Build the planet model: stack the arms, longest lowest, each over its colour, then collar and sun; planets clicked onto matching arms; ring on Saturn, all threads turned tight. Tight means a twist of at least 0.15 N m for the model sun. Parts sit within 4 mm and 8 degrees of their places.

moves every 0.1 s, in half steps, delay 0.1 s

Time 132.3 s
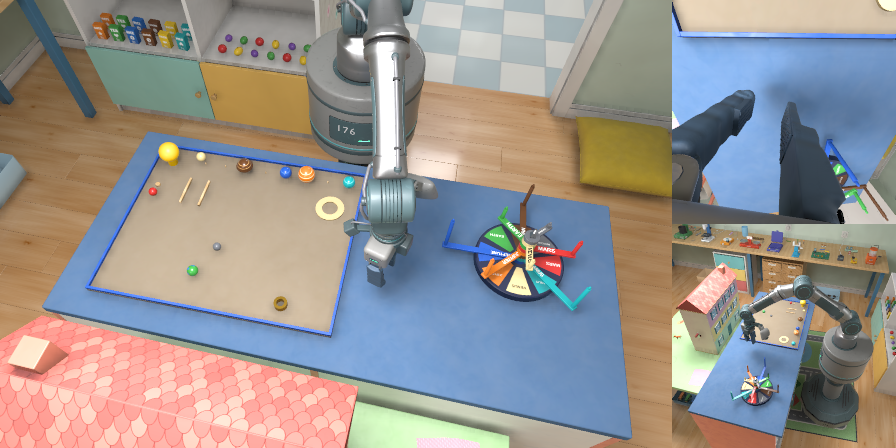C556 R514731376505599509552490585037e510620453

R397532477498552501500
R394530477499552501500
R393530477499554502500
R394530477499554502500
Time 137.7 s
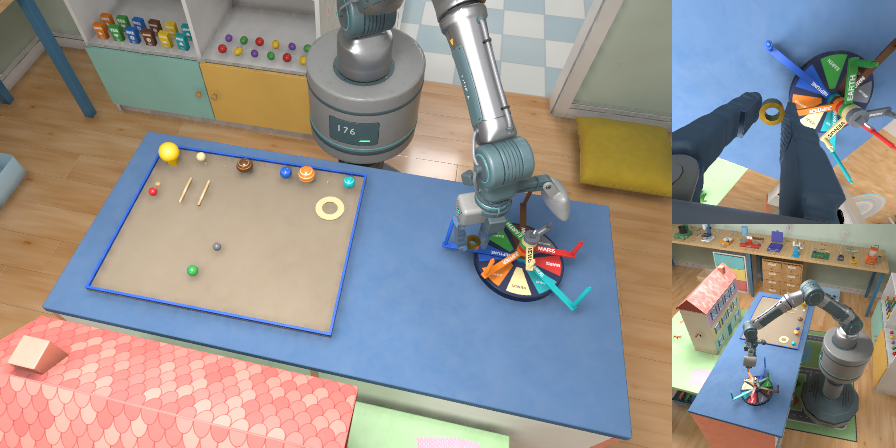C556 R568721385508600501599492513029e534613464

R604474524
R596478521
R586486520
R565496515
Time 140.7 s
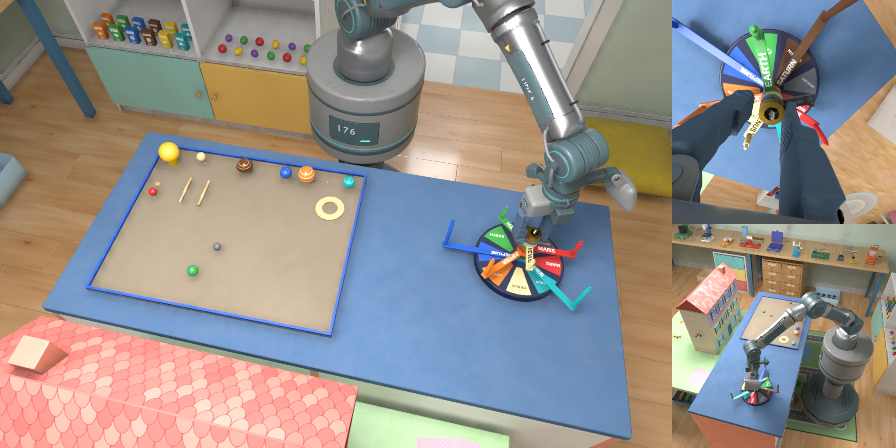C556 R600725391510600501599490513038e550620464

R504494502
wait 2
R498500502
R498496502
R498474502
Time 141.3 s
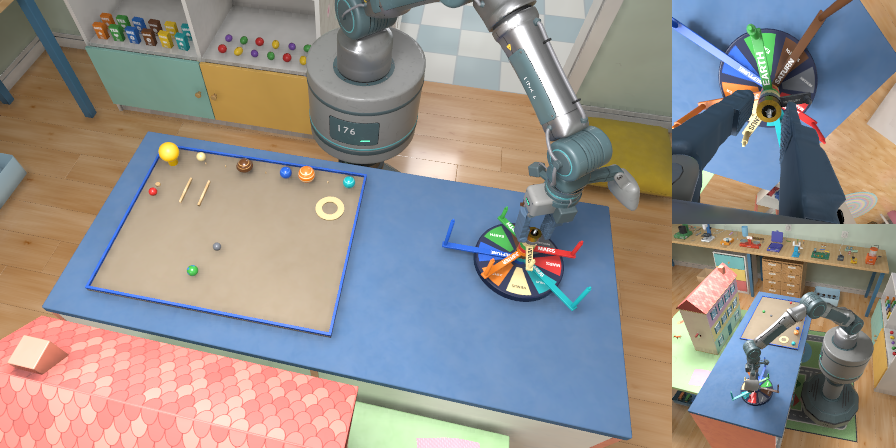C556 R601724391510600501599490513038e550620465

R491446505
R472424513
R445424522500498500503
R418450531
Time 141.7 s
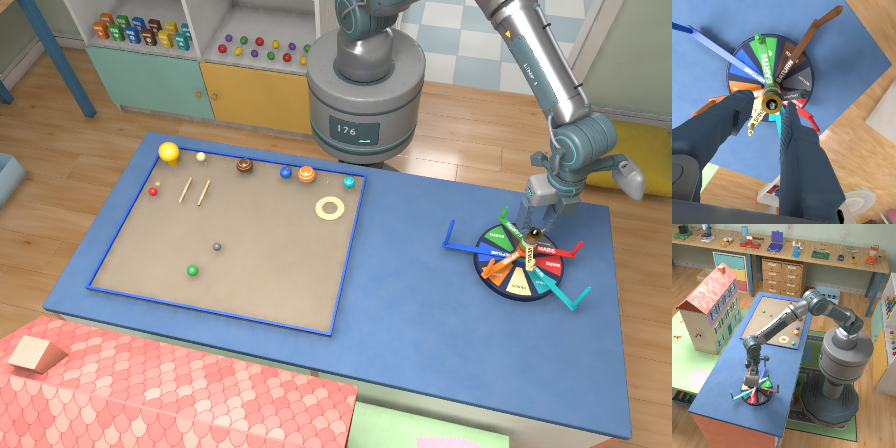C556 R599714392510599501599490513038e547615468

R399482539500498502504
R390506543
R388512543500498502500
R388516542500498502500
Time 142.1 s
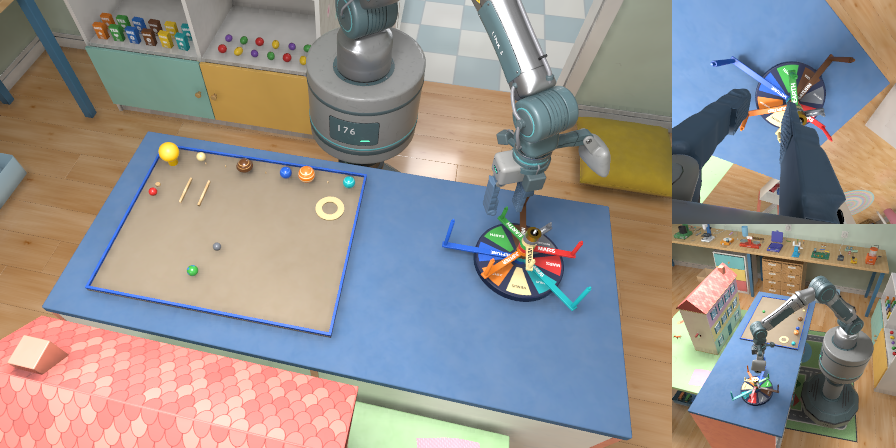C556 R580708399510600501598490514042e537603476

R388516542502496502503
R387516543
R389514543499498504500
R389514542499498504500
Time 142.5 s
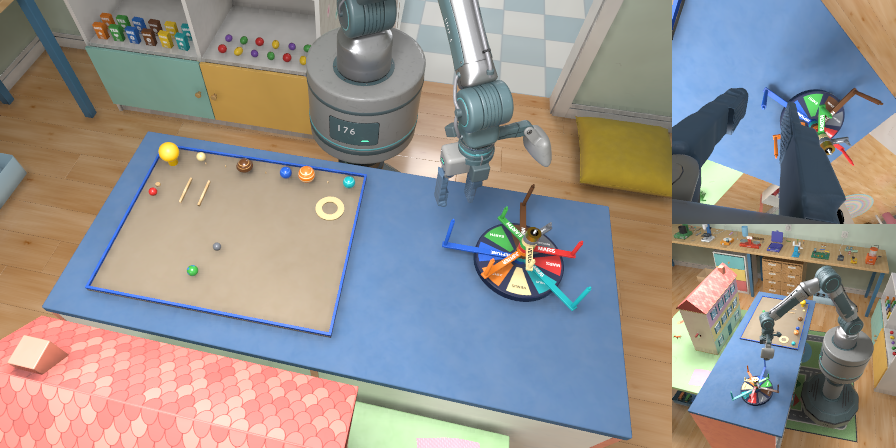C556 R557711407509600501598491517045e526596482

R390514542
R388516541502498502500
R390516543499498504504
R390516542499496504500
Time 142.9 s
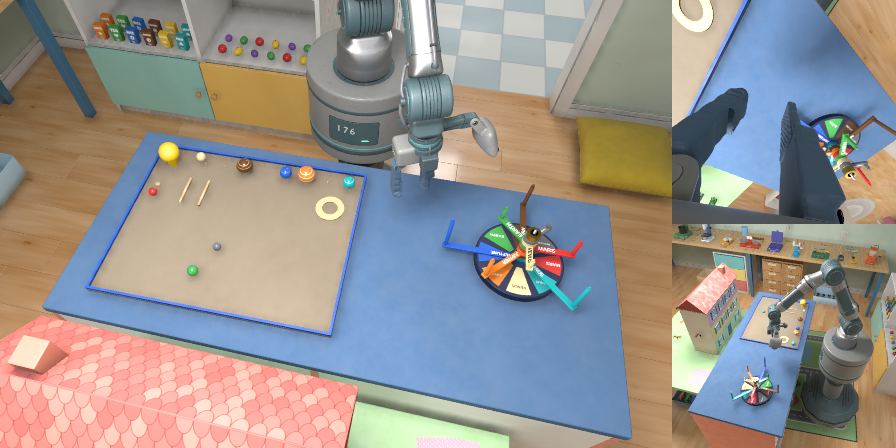C556 R534714416508600501598492518045e516591489

R389514542499496504505
R389514541
R389516540
R388516540501498504500
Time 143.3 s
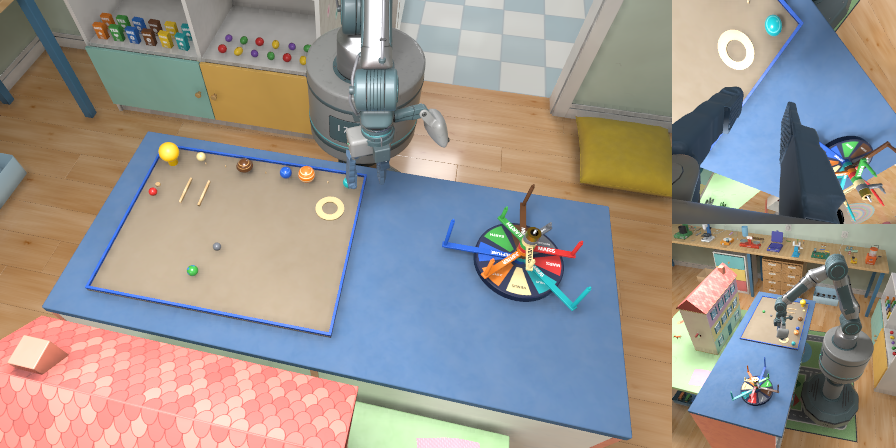C556 R511717424507600501598493520050e508589494

R388516540501496504503
R390516541
R389516540499498504500
R389516540499498504500
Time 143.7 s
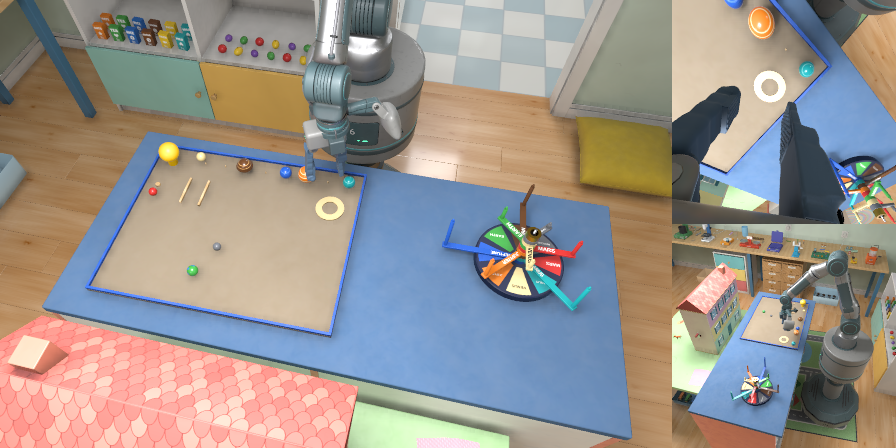C556 R488720433506600501597494522053e500588496

R389516541499498504500
R388516541
R388516540501498504504
R386516539501496504500
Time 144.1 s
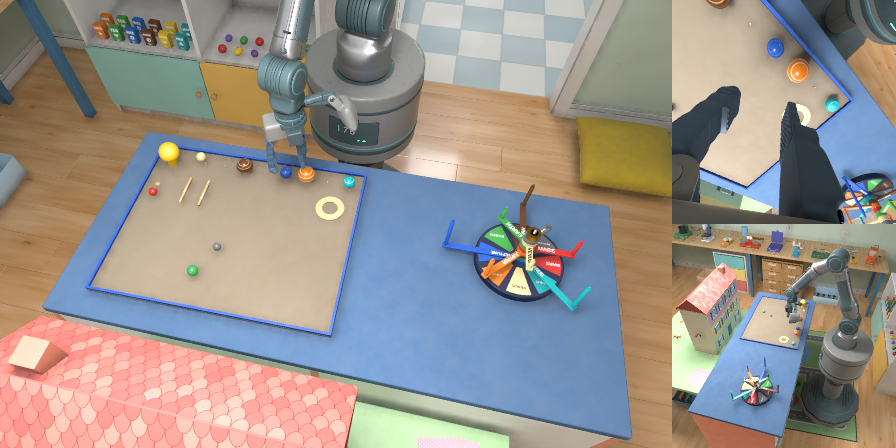C556 R466723441505600500597495524053e491589498

R388516539499496504504
R387516540
R389514540501498504500
R387516539501498504500
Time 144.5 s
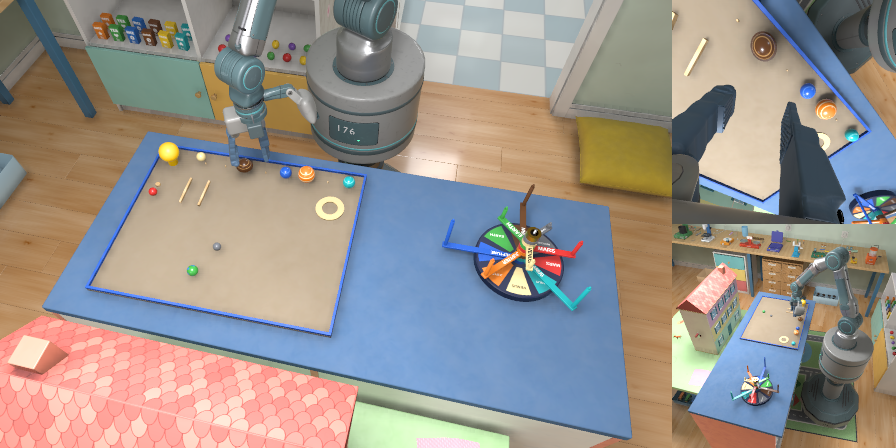C556 R443726449504600500597496526058e480591499

R388516539501498504503
R388516540501498504500
R388514540
R387516539499498504500
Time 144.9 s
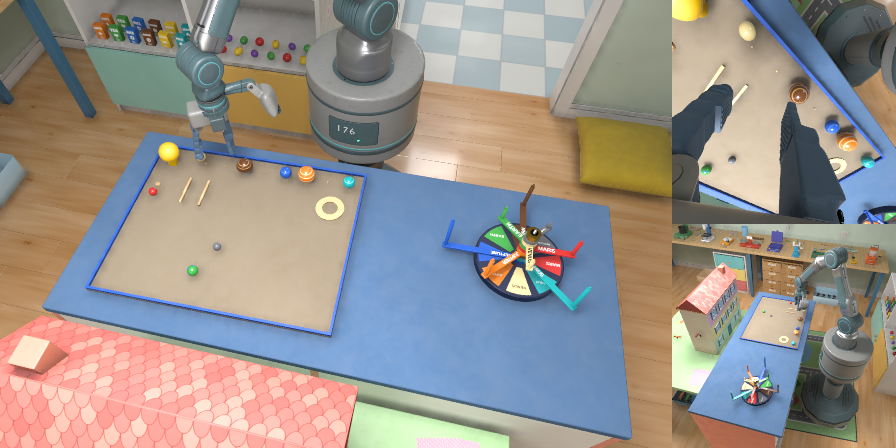C556 R420729457503600500596497528061e468596499

R389516539499498504503
R396514537
R407512531501498504500
R428510525
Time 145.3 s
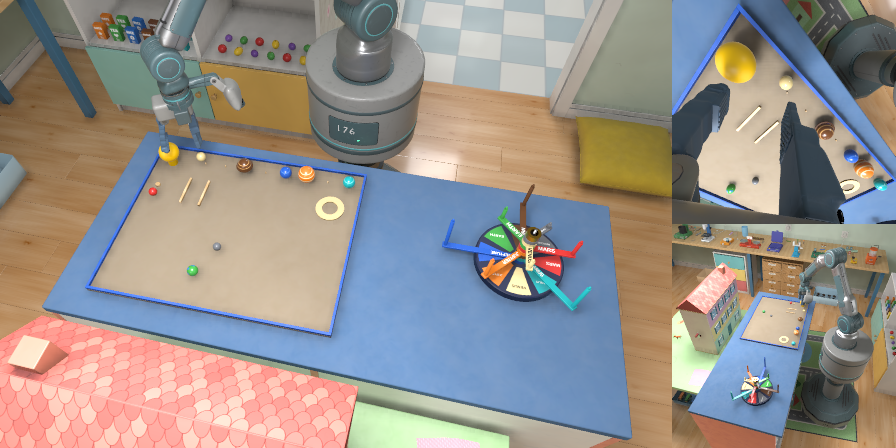C556 R398732466502600500596499529064e455602502

R447508517
R472504510499498502500
hold
hold
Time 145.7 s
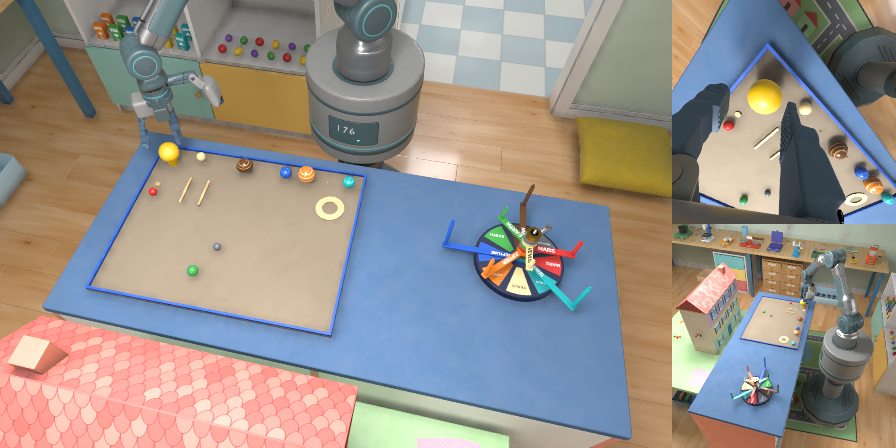C556 R386734470501600500595499530064e449606503

hold
hold
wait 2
R504500499
hold
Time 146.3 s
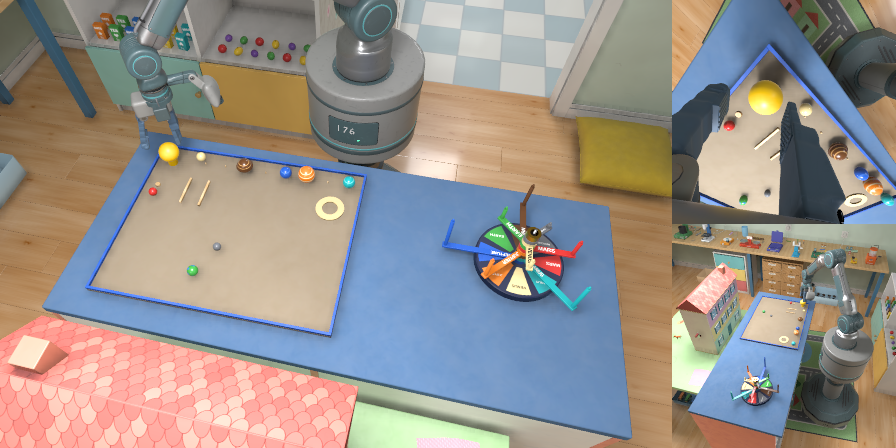C556 R386734470500600500595500530064e449606503

hold
hold
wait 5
R501518503
R499534502
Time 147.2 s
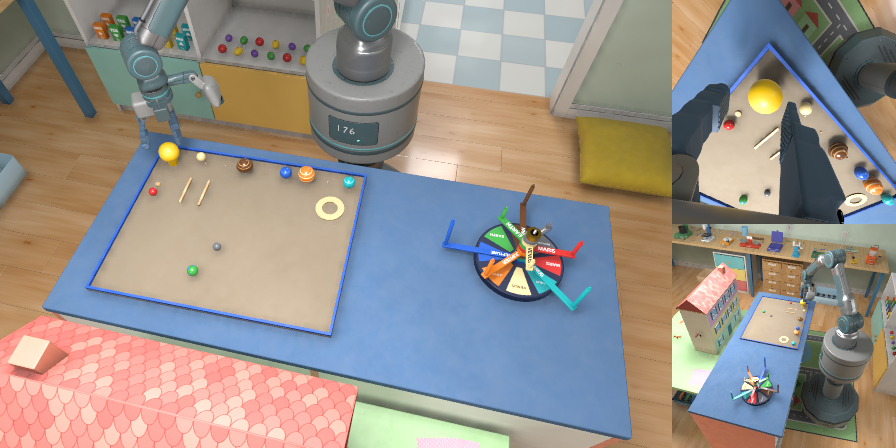C556 R387734469500600500595500530064e449606503

R499546502
R499546502
R501544503
R502540501
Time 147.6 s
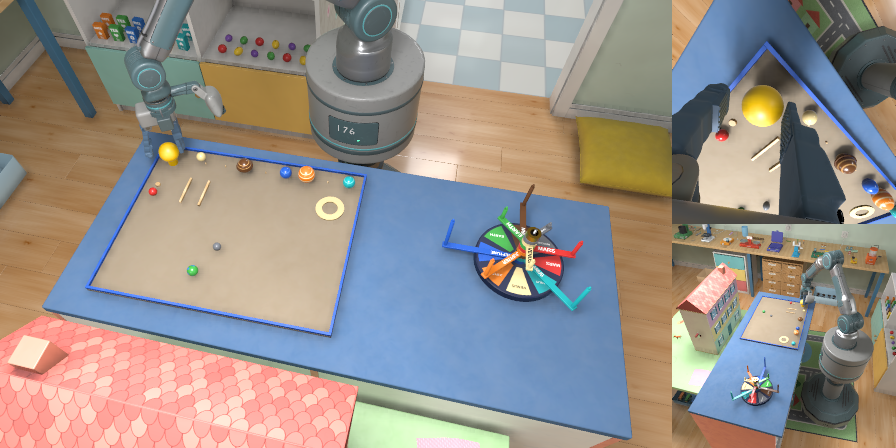C556 R386743470500600500595500530064e445610501

R500530500
R500524500
hold
hold
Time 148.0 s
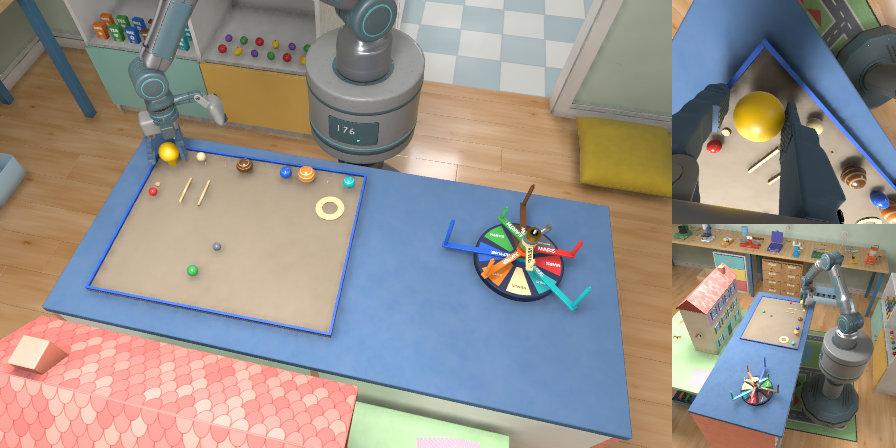C556 R386749469500600500595500530064e442613499

hold
R502502501500500500482
hold
hold
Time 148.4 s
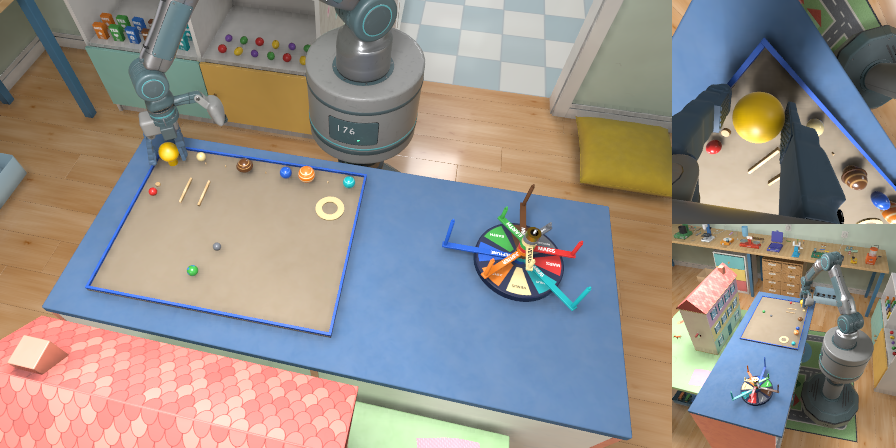C556 R386749469500600500595500530055e442614499

R501500503
hold
R502500501499502502493
R502500501499500502504
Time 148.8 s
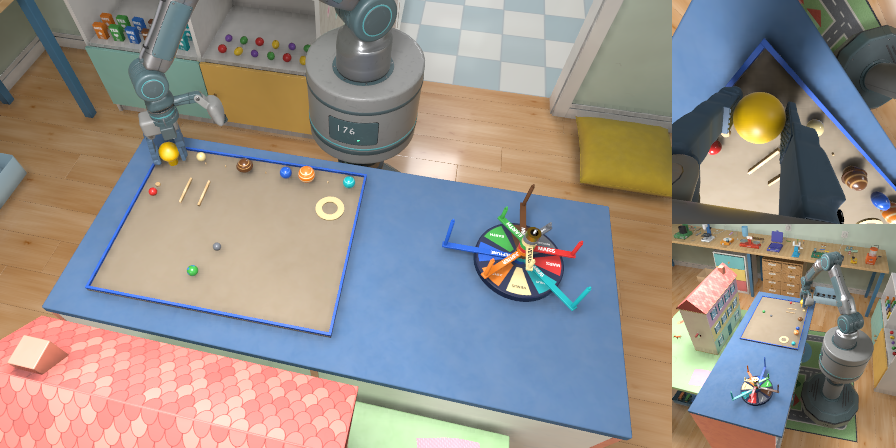C556 R386749469500600500595500530051e442614499

R502500501500500500500
hold
hold
hold
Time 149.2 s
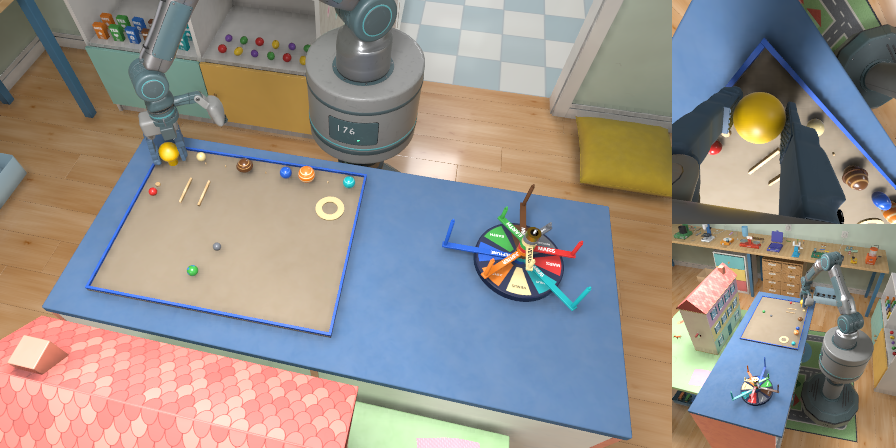C556 R386749469500600500595500530051e442614499

hold
R502474501
R509448499
R539438489500494500500
R574450477500490500500
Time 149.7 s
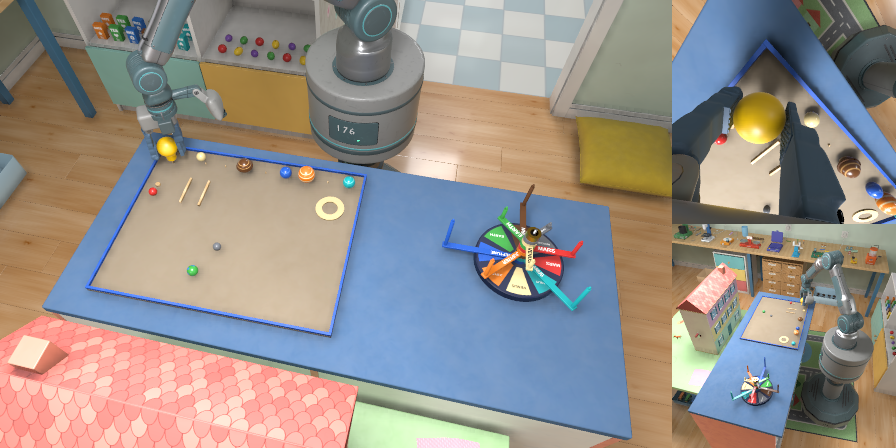C556 R387742469500600500595500530051e444611500

R601466468500486500500
R610478465500486500500
R612486466501484498500
R610486463501484498500
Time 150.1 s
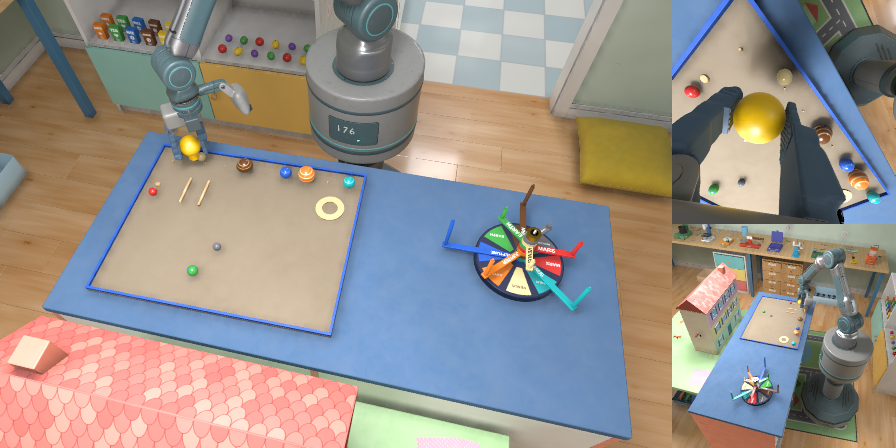C556 R407735462499600500592501539051e457601499

R612488465501484498500
R613488463498484499500
R612488466498484499500
R612486464499486497500
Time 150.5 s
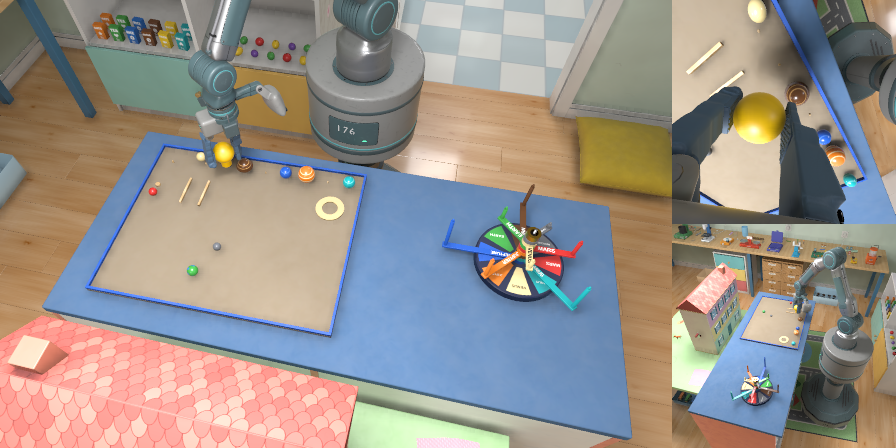C556 R429733455499600500587501550051e470595497

R610486463499486497500
R610486463499484497500
R612488464498484499500
R611488463498484499500
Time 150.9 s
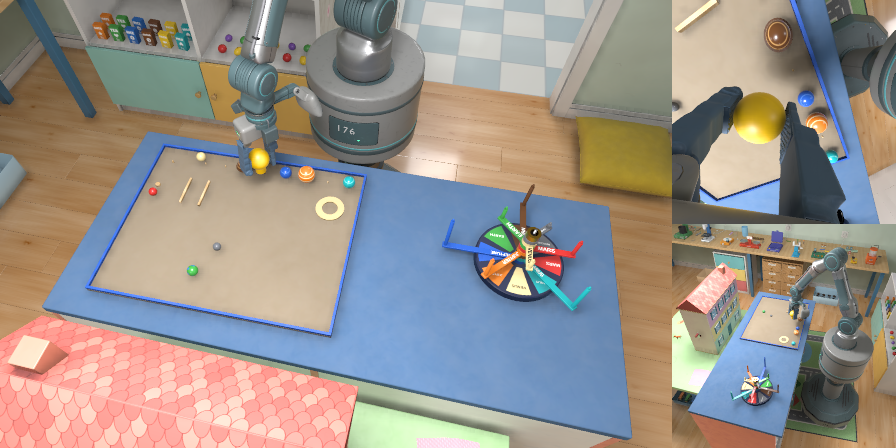C556 R452729447499600500581500559051e483591496

R612488464500484497500
R611486463500484497500
R610488462500484497500
R611488462499486499500
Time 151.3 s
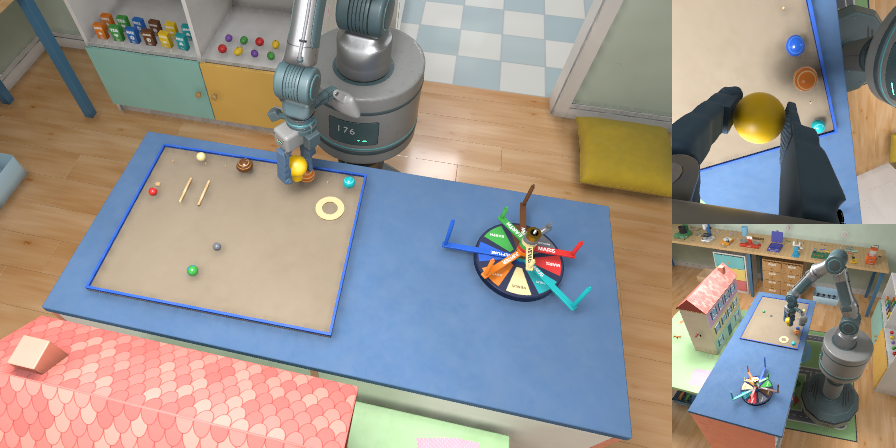C556 R475727439499600500574501567051e494589496

R612488462500486497500
R611486464500484497500
R611486462500484497500
R611486461499484499500
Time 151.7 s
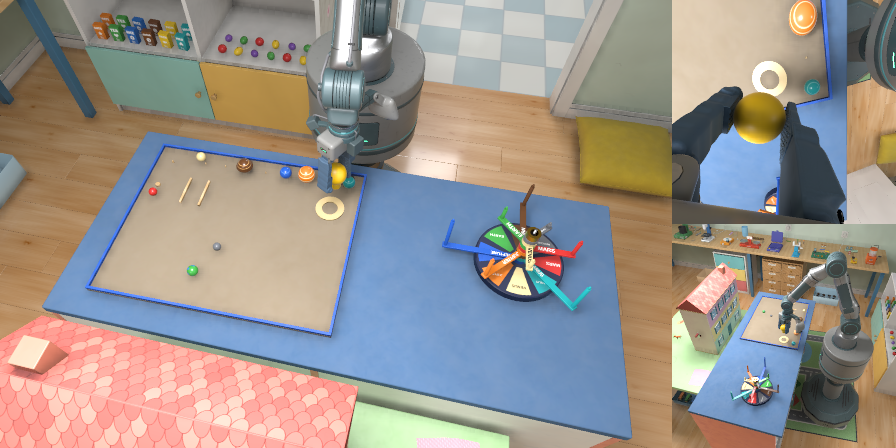C556 R497724432499600500566500575051e503589494

R610488463499484498500
R611488461499484498500
R612488462500484497500
R611488462500484497500
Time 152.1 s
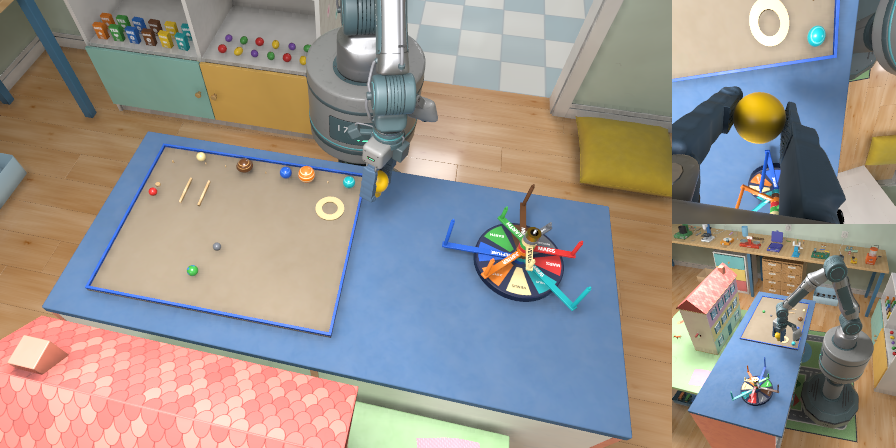C556 R520721424499600500558501582051e512590491

R609486462499486498500
R611486462499486498500
R613486462499484498500
R612488461499484498500
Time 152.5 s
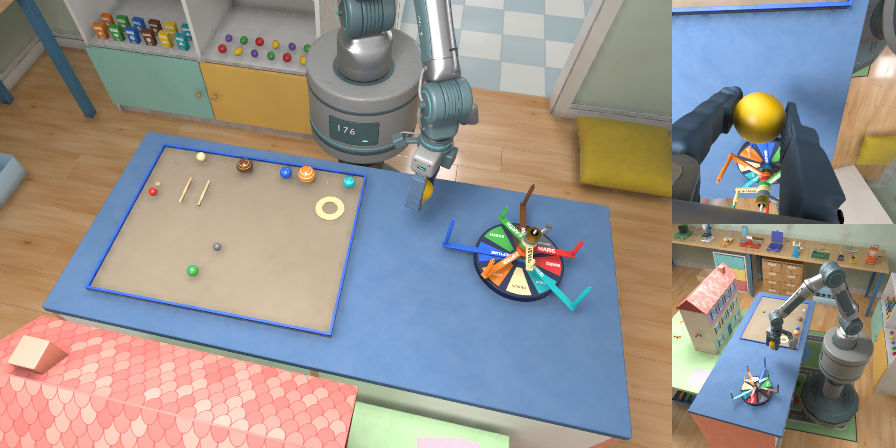C556 R542718416499600500549500587051e521593487

R609488462499484498500
R609488463499484498500
R610486462499484498500
R611486463499486498500
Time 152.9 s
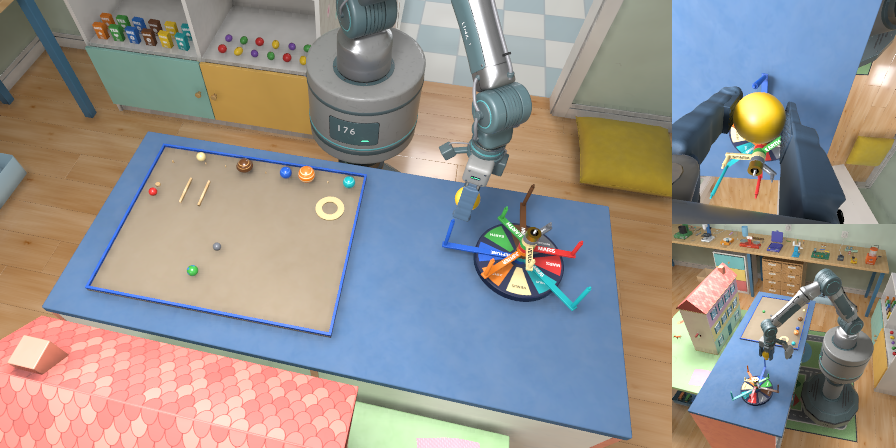C556 R565715408499600500538500592051e532598481

R608488464499486498500
R606488465499484498500
R598488466499486498500
R587488471499488498500
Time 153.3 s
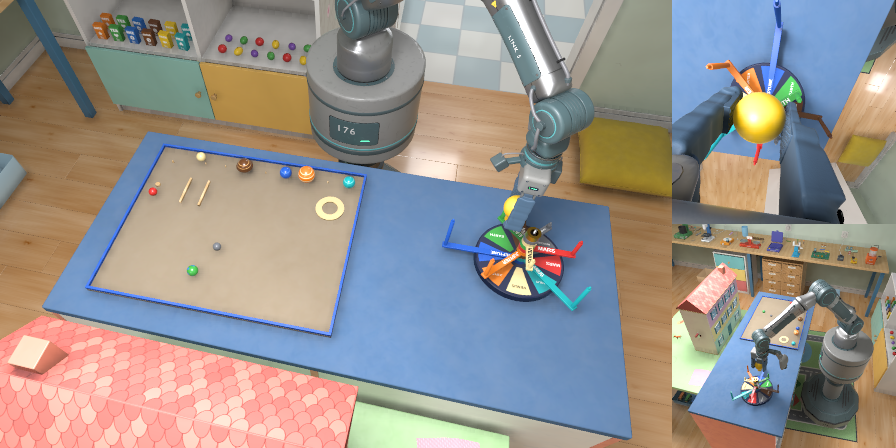C556 R588712401499600500528500596051e543606475

R569492479499490498500
R550494485499492498500
R525496492
hold
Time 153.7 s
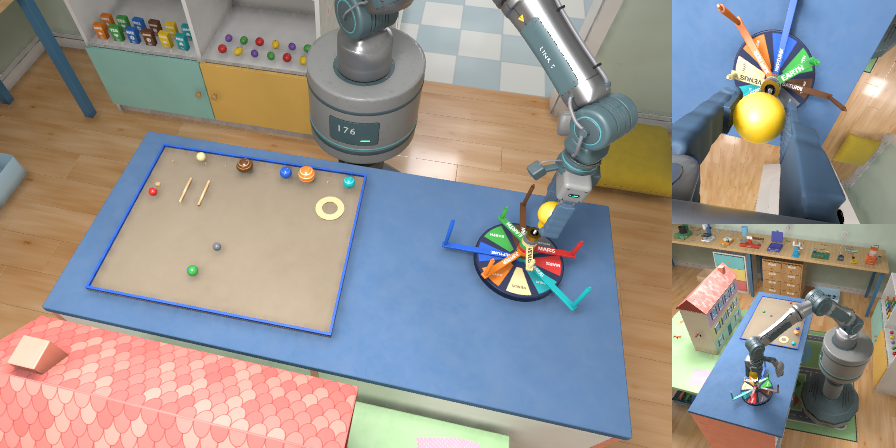C556 R601711396500600501522500598051e551614471

R498500502
hold
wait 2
R497500503
hold
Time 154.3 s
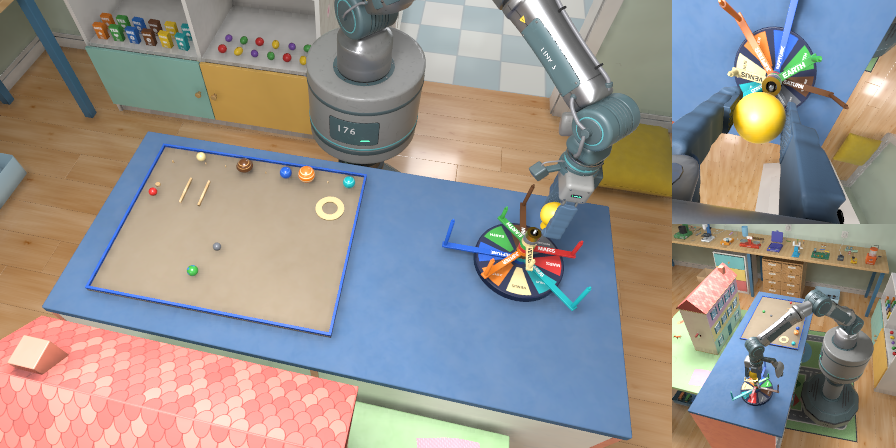C556 R601711396500600500522500598051e551615470

R497498503
hold
hold
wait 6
R493504504
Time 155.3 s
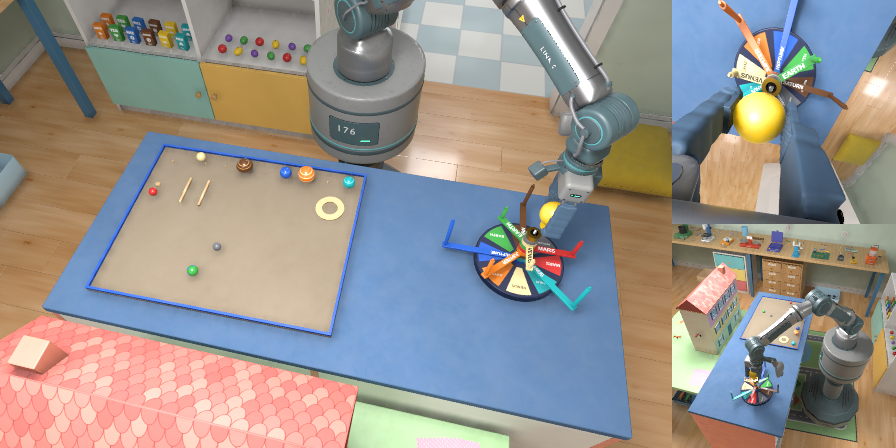C556 R601711396500600500522500598051e551615470

R487506505
R483512506
R483514506
R489516505
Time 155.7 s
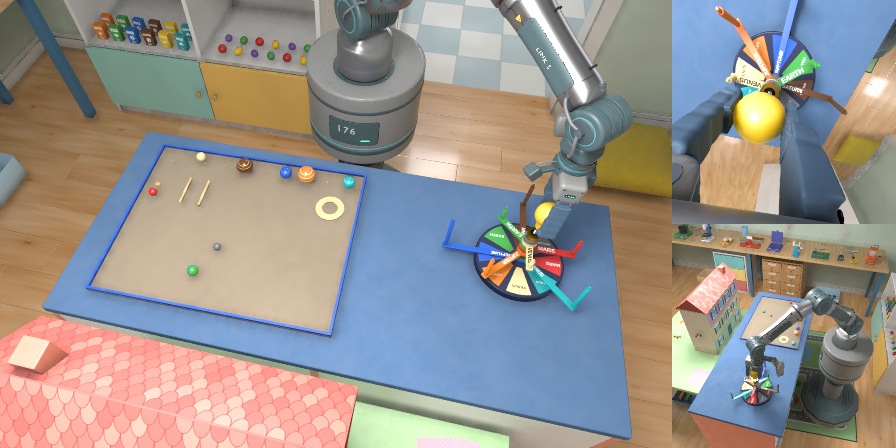C556 R599712397500600500522500598051e550614471

R495512503
R497510503
R497506503
R497504503
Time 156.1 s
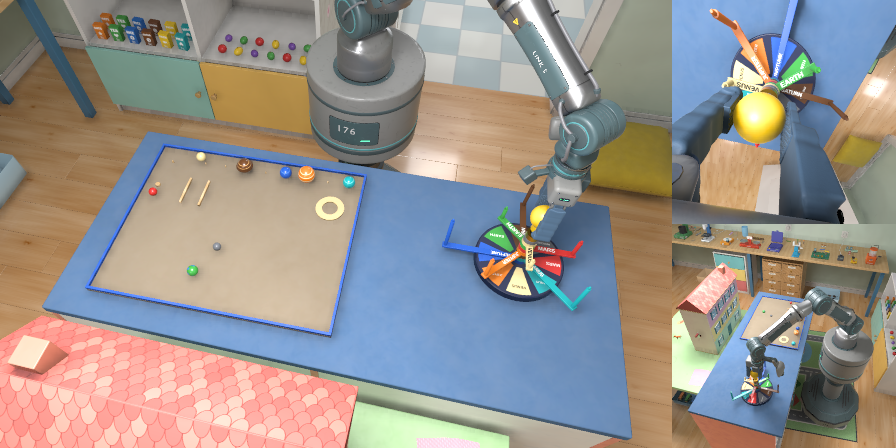C556 R597715397500600500522500598051e550614470

hold
R498502502
R501502504
R500502502
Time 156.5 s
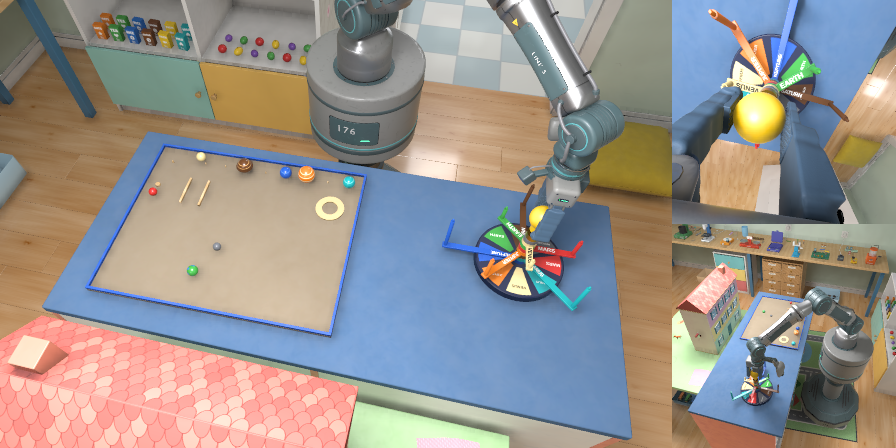C556 R597715397500600500522500598051e550614470

R500502500
R498502500
R498506502
R498508502
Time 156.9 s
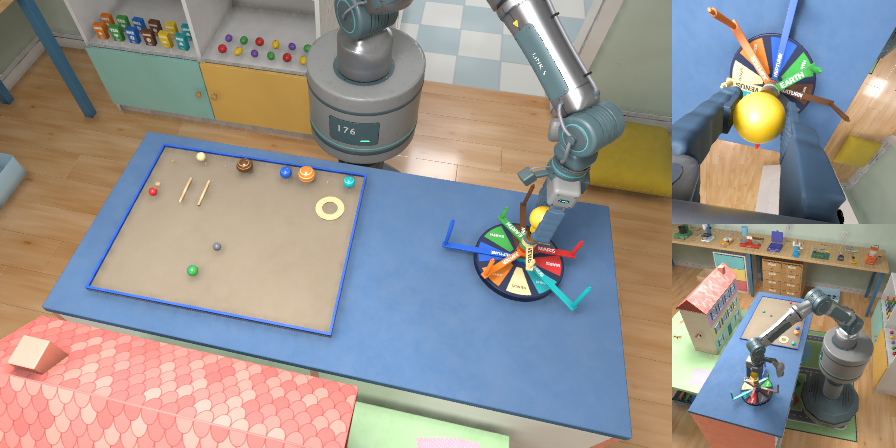C556 R598716397500600500522500598051e550614470

R498508502
hold
hold
R508500498500548500500
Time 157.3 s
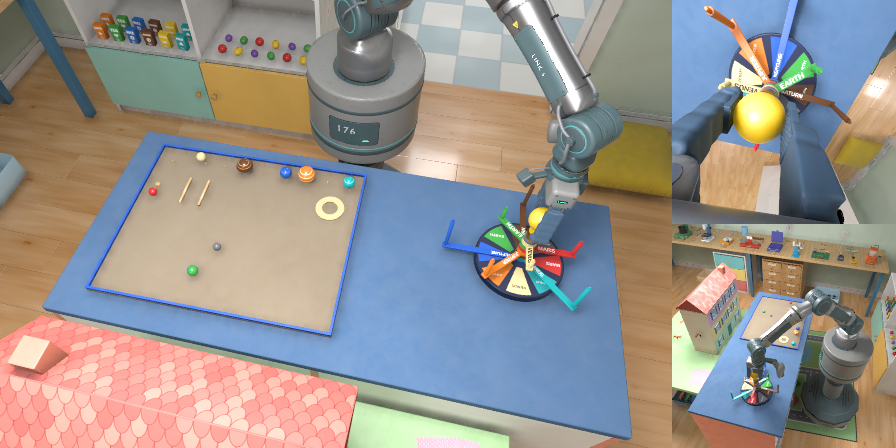C556 R598717397500600500522500598051e550615470

R517500492500596500500
R520500485500622500500
R516500481497622499500
R512502478497620500500
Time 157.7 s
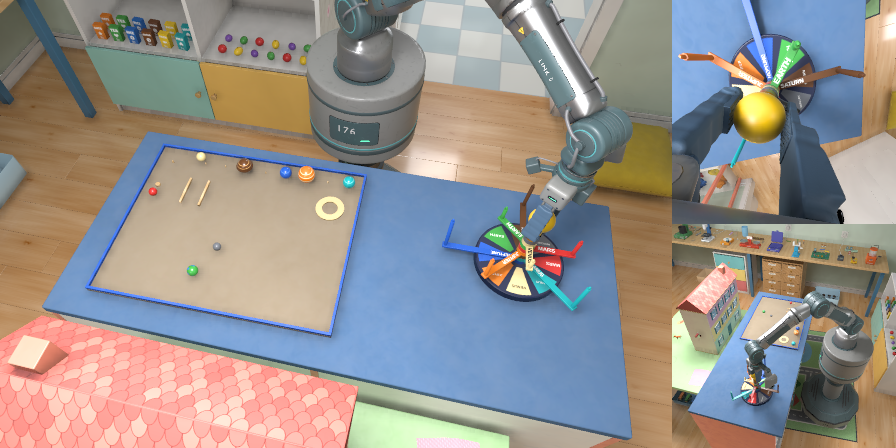C556 R601717395499600501577500564051e552617468

R507500476497620501500
R499500474497620501500
R494500473498622502500
R488500475498620502500
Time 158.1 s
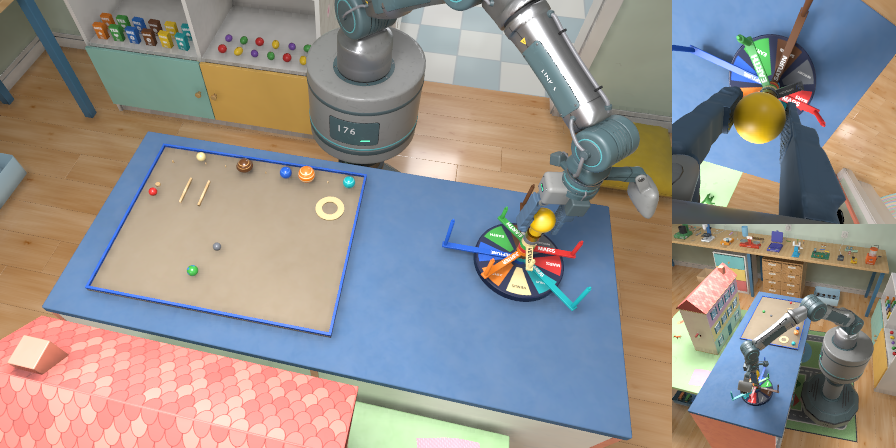C556 R602717390501600501598499483051e553622465

R483500478497620505500
R479502482498620505500
R475502487501620504500
R473500493500620503500
